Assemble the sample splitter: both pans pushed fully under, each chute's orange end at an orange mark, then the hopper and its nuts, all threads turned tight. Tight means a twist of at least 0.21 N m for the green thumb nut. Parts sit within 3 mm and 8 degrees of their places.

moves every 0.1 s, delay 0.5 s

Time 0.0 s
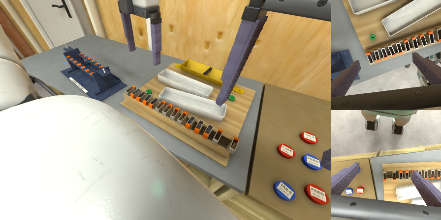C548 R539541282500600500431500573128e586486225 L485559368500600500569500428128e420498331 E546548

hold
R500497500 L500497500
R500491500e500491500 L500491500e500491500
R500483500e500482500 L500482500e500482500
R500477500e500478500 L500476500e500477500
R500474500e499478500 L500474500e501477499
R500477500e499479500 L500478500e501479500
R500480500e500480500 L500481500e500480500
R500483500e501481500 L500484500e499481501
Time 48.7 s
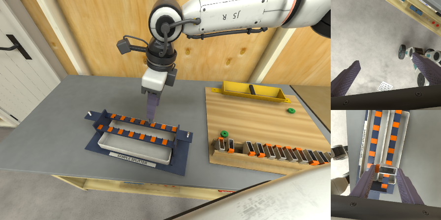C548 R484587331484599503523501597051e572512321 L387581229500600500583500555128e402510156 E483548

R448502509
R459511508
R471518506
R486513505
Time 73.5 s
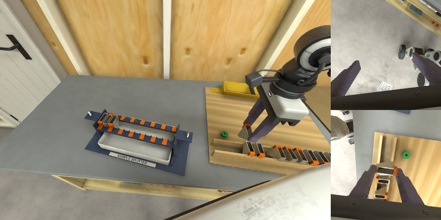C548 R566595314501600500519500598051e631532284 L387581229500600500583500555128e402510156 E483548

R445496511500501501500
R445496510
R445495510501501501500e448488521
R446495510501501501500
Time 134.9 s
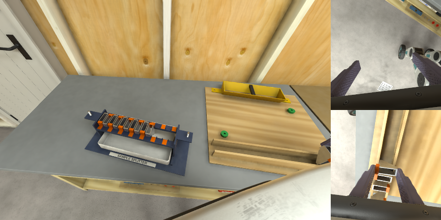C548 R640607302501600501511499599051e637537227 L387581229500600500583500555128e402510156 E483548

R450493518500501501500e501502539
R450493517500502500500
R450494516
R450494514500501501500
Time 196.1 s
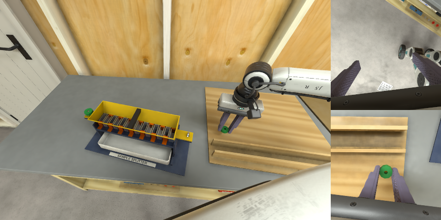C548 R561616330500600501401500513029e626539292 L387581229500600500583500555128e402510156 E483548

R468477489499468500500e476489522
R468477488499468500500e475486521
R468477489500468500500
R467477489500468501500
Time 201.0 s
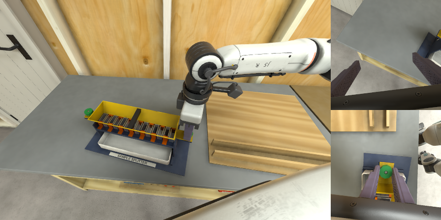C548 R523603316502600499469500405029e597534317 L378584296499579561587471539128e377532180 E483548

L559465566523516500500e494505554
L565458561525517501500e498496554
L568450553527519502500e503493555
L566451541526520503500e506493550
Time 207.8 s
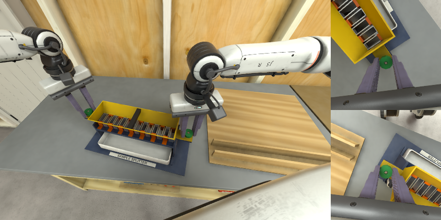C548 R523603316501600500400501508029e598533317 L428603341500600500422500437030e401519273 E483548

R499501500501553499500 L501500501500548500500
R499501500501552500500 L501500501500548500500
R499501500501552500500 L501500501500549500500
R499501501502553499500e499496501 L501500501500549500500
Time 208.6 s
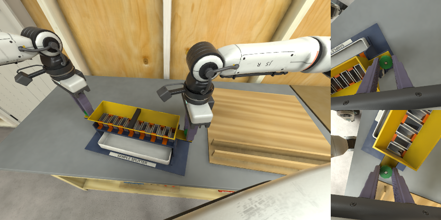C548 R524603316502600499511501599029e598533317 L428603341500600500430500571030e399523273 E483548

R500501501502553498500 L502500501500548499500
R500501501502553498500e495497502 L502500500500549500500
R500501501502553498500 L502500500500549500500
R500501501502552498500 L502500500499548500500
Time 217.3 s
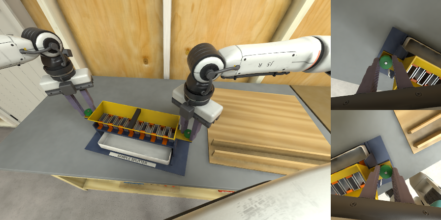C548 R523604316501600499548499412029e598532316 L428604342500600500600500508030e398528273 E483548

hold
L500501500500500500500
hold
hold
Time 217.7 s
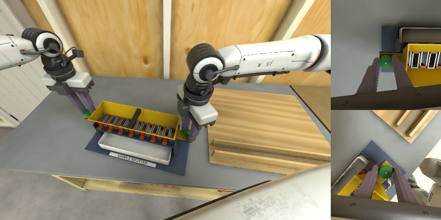C548 R524604316502600500534499406039e598531317 L428604342500600500600500490038e398528273 E483548

hold
R500500500499478500500 L499500500500478500500
R500500500499456500500 L499499500500456500500
R500500500499449500500e501498500 L500499500500449500500
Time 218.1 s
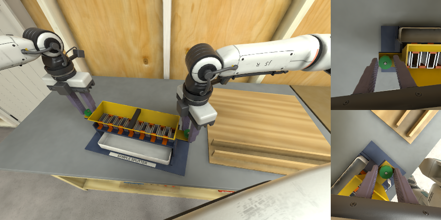C548 R523604316502600500534499406039e597531317 L428604342500600500599500490038e398528273 E483548

R500500500499449500500 L501500500500449500500
R500500500499449501500 L501500500500449500500e501494499
R500500500499448501500 L500500500500448500500
R500500500499448500500 L500500500500448500500
R500500500499449500500 L500500500500449500500
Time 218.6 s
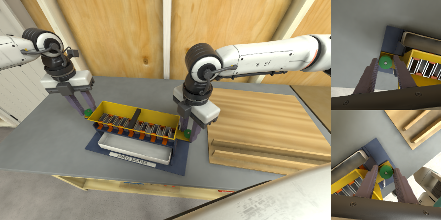C548 R523604316502600499576498436039e597531317 L428604342500600500591500541038e398528273 E483548

R500501500499449500500e501499500 L500500500500449500500
R500500500499448501500 L500500500500448500500
R500500500499448501500 L499500500500448500500
R501500500499449500500 L499500500500449500500e501494499
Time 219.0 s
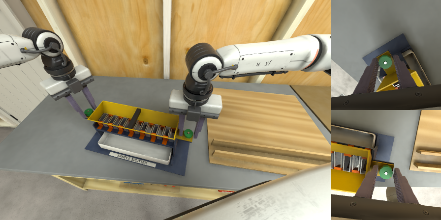C548 R523604316502600499600498499039e597532317 L428603342500600500545500590038e399526273 E483548

R500500500499449500500 L500500500500449500500
R499500500499448501500 L501500500500448500500
R500500500499448501500e502499499 L501500500500448500500
R501500500499449500500 L500500500500449500500
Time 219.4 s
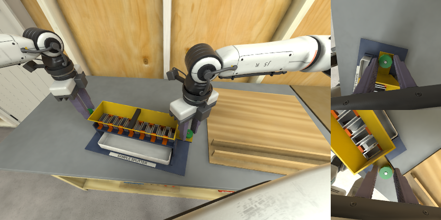C548 R523604316502600499564499577039e597533317 L428604342500600500459500591038e399525273 E483548

R500500500499449500500 L500500500500449500500e502492499
R499500500499449500500 L500500500500448500500
R500500500499448500500 L500499500500448501500
R500500500499448500500 L500500500500449501500
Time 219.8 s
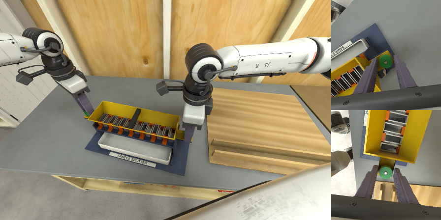C548 R523604316502600499501501600039e598533317 L428604342500600500410500544038e400523273 E483548

R500500500499449501500e502498499 L500500500500449500500
R500500500499449501500 L500500500500449500500
R500500500499448500500 L500500500500448500500
R500500500499452500500 L500500500500452500500
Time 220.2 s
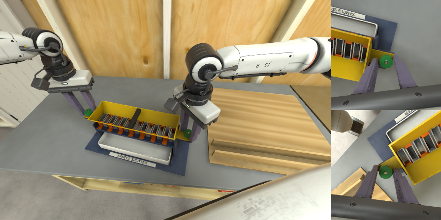C548 R523604316502600500430502572039e597534317 L428604342500600500405500468038e401520273 E483548

R500500500499471500500 L500500500500471500500
R500500500500490500500 L500500500500490500500
R500500500
R500500500500500500461 L500500500500500500462
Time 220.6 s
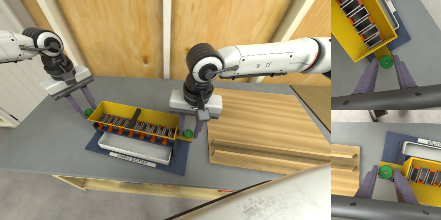C548 R523604316501600499400501501039e597534317 L428603342500600500455500411038e402518274 E483548

hold
hold
hold
hold
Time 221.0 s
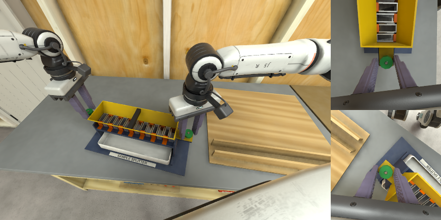C548 R523604316502600499406501466039e597534317 L428603342500600500490500400038e403517274 E483548

hold
hold
hold
R500500500501522500500 L500500501500522500500
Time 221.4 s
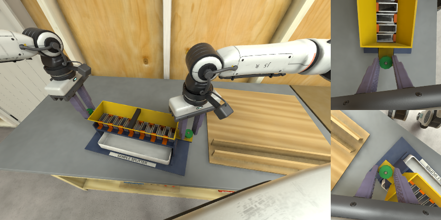C548 R523604316502600499406501466029e597534317 L428604341500600500490500400030e403517274 E483548

R500500500501544500500e500497500 L500500501500544500500e499503500
R500500500501551499500 L500500501500551500500
R500500500501551499500 L500500501500552500500
R500500500502551499500 L500500501500552500500
R500500500502551499500 L500500501500552500500
R500500500502551498500e496496502 L500500501500553500500
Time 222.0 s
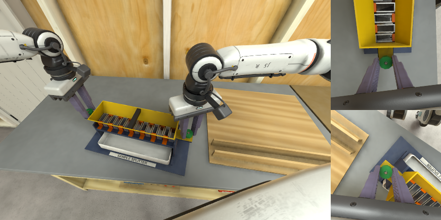C548 R523604316501600499400501498029e598534317 L428604341500600500459500409030e402518274 E483548

R500500500501552499500 L501500501500553500500
R500500500501552499500 L501500501500552500500
R500500501501552499500e499497500 L501500502500552500500
R500500501501552499500 L501500501500552499500e500503500
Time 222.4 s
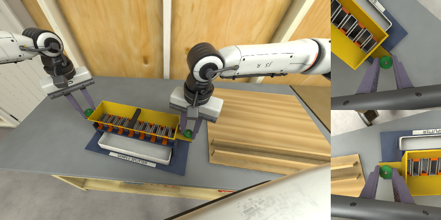C548 R524604316501600499421501561029e598534317 L428604341500600500411500455030e401520273 E483548

R500500501502552499500 L501500501500552499500
R500500501502551499500 L502500501500553499500
R500500501502551498500 L502500501500552499500
R500500501502552498500 L502500501500552499500
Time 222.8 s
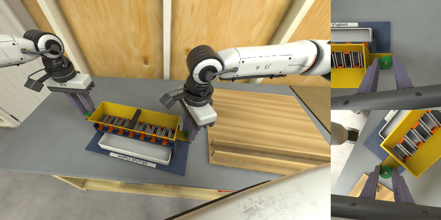C548 R524603316501600499497501600029e598533317 L428603341499600500409500540030e400523273 E483548

R500500501502552498500 L502500501500552499500
R500500501502552498500 L502500501500552499500
R500500501502551498500 L502500501500552500500
R500500501502551498500e495496502 L502500500500552500500
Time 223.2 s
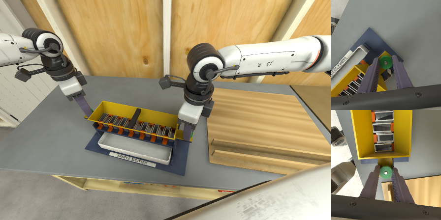C548 R524604316501600499568500573029e598532317 L428604341499600500464500593030e399524273 E483548

R500500501502552498500 L502500500499552500500
R500500501502552497500 L502500500499552500500
R500500501501551498500e494497502 L502500500499552500500
R500500501501551498500 L501500500499552500500
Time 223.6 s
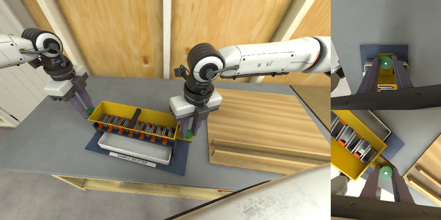C548 R523604316500600498600500503029e598533316 L428604342500600500540500591030e398527273 E483548

R500500501501548498510 L501500500500549500510
R500500501501530499500 L501500500500531500508
R500500501500511499500
hold
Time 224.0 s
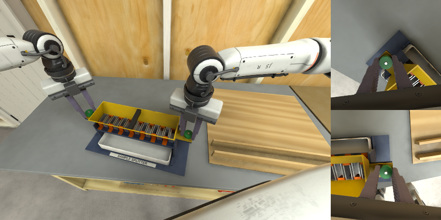C548 R523605316501600499579499439029e598533317 L428605342500600500589500545030e398529273 E483548

hold
hold
hold
hold
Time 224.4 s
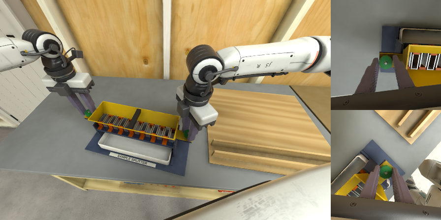C548 R523604316501600499535499406039e598532317 L428604342500600500599500490040e398530273 E483548

hold
R500500500500478500500 L500500500500479500500e502495501
R500500500500456500500e500498500 L500500500500457500500
R500500500499449500500 L500499500500449500500
R500500500499449500500 L500499499500448500500
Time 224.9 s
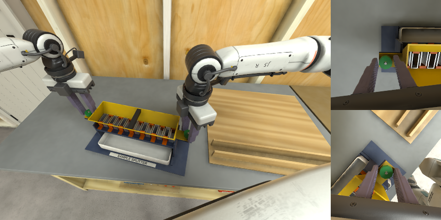C548 R523604316502600499534499406039e597532317 L428604342500600500600500490038e398530273 E483548

R500500500499449500500 L500501499500448500500
R500500500499448501500 L500501500500449500500
R500500500499448501500e501499499 L500500500500449500500
R501500500499449500500 L500500500500448500500
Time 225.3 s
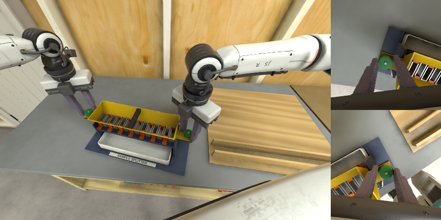C548 R523604316502600499582498443039e597532317 L428604342500600500587500549038e398527273 E483548

R500500500499449500500 L500500500500448499500e501495500
R500500500499448500500 L500499501500449499500
R500500500499448500500 L500499500500449500500
R500500500499449501500 L500501500500448500500
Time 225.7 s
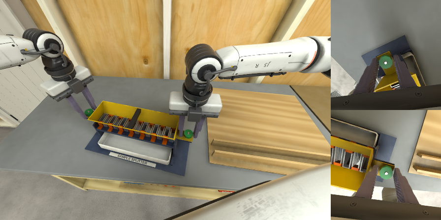C548 R523604316502600500600498509039e597532317 L428604341500600500536500593038e399526273 E483548

R500500500499449501500e501498499 L500500500500448500500
R500500500499448500500 L500500500500449500500
R500500500499448500500 L500500500500449500500e503492501
R500500500499449500500 L500500500500448500500
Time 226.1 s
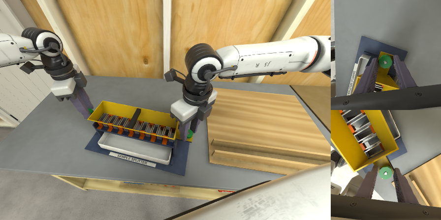C548 R523604316502600500564499577039e597533317 L428603342500600500459500591038e399524273 E483548

R500500500499449501500 L500500500500448500500
R500500500499448500500 L500500499500449500500
R500500500499448500500 L500500500500449500500
R500500500499449500500e500499500 L500500500500449500500
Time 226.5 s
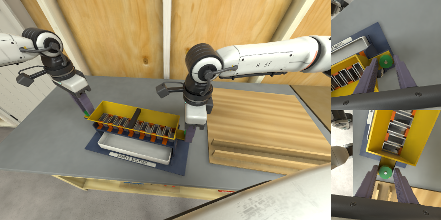C548 R523604316502600500482501598039e597533317 L428604342500600500404500526038e400522273 E483548

R500500500499449500500 L500500500500448500500
R500500500499448500500 L500500500500448500500
R500500500499448500500 L500500500500449500500e505492502
R500500500499452500500 L500500500500452500500
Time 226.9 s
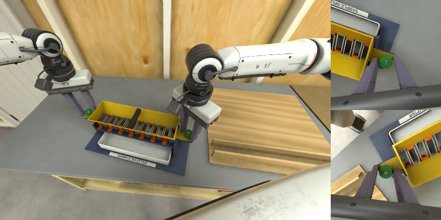C548 R523604316502600500423502564039e597534317 L428604341500600500409500459038e401520273 E483548

R500500500499471500500 L500499500500470500500
R500500500499490500500
hold
R500500500500500500461 L500500500499500500462
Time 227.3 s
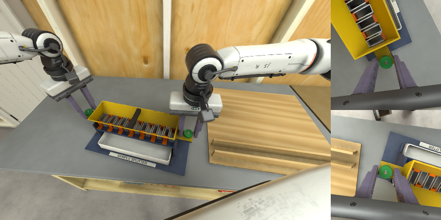C548 R523604316502600500400502491039e597534317 L428604341500600500464500407038e402518273 E483548

hold
L501501500500500500500
hold
hold
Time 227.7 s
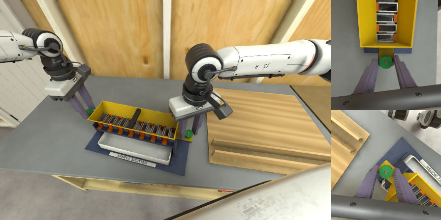C548 R523604316502600499406501465039e597535317 L428604341500600500490500401038e402516273 E483548

hold
hold
hold
hold
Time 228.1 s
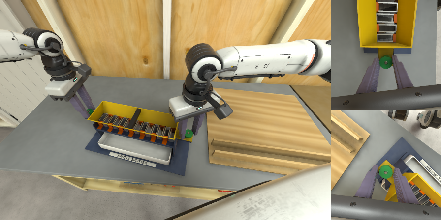C548 R523604316502600499406501465039e597535317 L428604341500600499490499400030e403517274 E483548

hold
R500500500501522500500e499497500 L500500501501521500500
R500500500501543500500 L500500501501541500500
R500500500501550500500 L500500501500547500500
R500500500502550499500 L500500501500547500500
R500500500502550499500e499496500 L500500501500548500500
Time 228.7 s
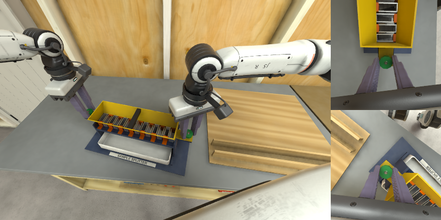C548 R523604316502600499406501465029e597535317 L428604341500600500490500400030e403517274 E483548

R500500500502550499500 L500500501500548499500e498505499
R500500500501551499500 L501500501500548499500
R500500500501551499500 L501500501500548500500
R499500500502550499500 L501501501501548499500
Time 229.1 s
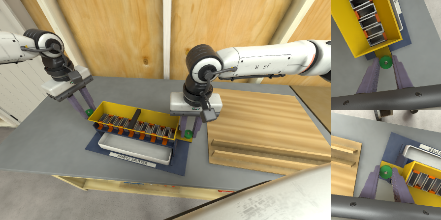C548 R523605316501600499406502534029e598535317 L428604341500600500431499428030e401519274 E483548

R499500500502550499500 L501501501500548499500
R499500501502551499500 L501500501500547499500
R499500501502551499500 L501500501500547499500
R499500501502550499500 L501500501500548499500
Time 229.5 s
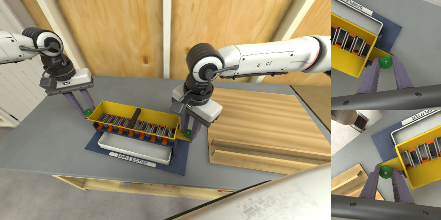C548 R524604316501600499456502590029e598533317 L428604341499600499400499492030e401521273 E483548

R499500501502550499500e499496501 L501500501500548499500e500502501
R499500501502551499500 L502500501500548499500
R500500501502551499500 L502500501500548499500
R500500501502550498500 L502501501500548499500
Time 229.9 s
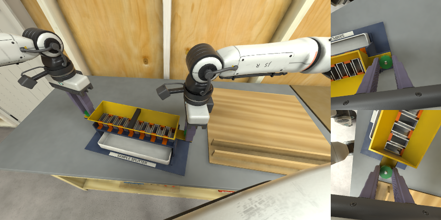C548 R524604316502600499531501595029e598533317 L428604341499600500420500560030e399524273 E483548

R500500501502550498500e494497502 L502501501500548499500
R500500501502551498500 L502500500499548499500
R500500501502549497500 L502500500499546499500
R500500501501541497500 L502500500499539500500
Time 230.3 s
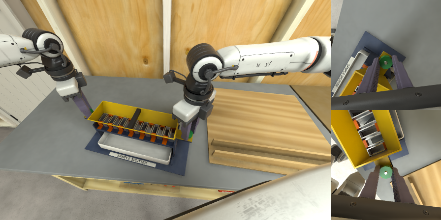C548 R524604316501600498584501555029e598533316 L428604341499600500472500596030e399525273 E483548

R500500501501532498500e495496502 L502500500499531500500
R500500501501525498500 L502500500499525500500
R500500501500519498500 L501500500499520500500
R500500501500511499500 L501500500500512500500
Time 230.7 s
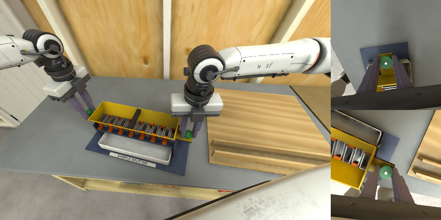C548 R523605316500600499596499473029e598533316 L428604342500600501550500587030e398527273 E483548

R500500501500505499500 L501500500500505500500
hold
R500500501500503499500
hold
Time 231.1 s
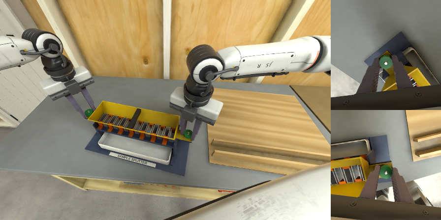C548 R523604316501600500581499442029e598532317 L428604342500600500576500565030e398528273 E483548

hold
R500500501500502499515 L501500500500502500513
hold
hold
hold
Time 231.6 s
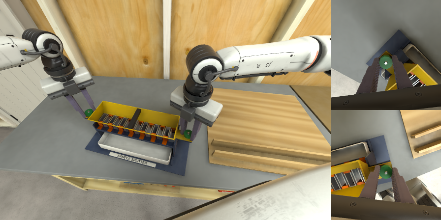C548 R523604316501600499578499438029e597532317 L428604342500600500580500560030e398528273 E483548

hold
hold
R501498500 L500498500
R501487500 L500487500
R500475500500499500500 L500474498
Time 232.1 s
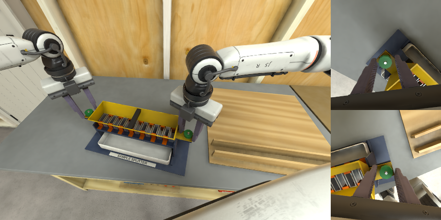C548 R523604316502600499577498436044e597532317 L428604342500600500581500559043e398528273 E483548

R500465499 L501466490e495480491
R500461499500499500500 L503466479
R500464500500499500500 L504473469
R500470500 L506481462
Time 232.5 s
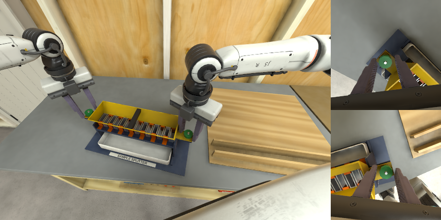C548 R523602316502600499577498436044e597531317 L428602341500600500581500559043e398527273 E483548

R500483500 L506486459
L506489458
L506491464
L505493472e491494484
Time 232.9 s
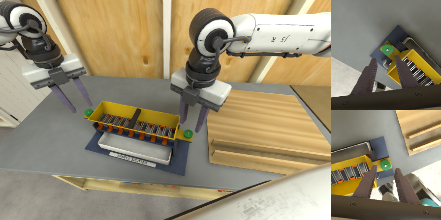C548 R523586316502600500578499437044e597524316 L429588333500600501581500559043e394519267 E483548

L502497484
R500500500
hold
hold
